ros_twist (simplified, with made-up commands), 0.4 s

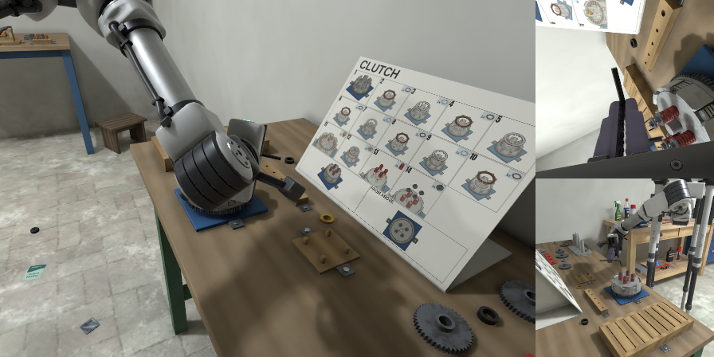R 650 -291 140, 93 12 -35, -36 4 -93, 5. Base. Camera 171 -459 392, 83 25 -51, 31 -95 5

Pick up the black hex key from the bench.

twist: {linear: {x: 0.051, y: 0.017, z: 0.008}, angular: {x: -0.04, y: -0.66, z: 0.18}}
gripper: {position: 0.000}
cmd_vel: {linear: {x: 0.000, y: 0.000}, angular: {z: 0.000}}
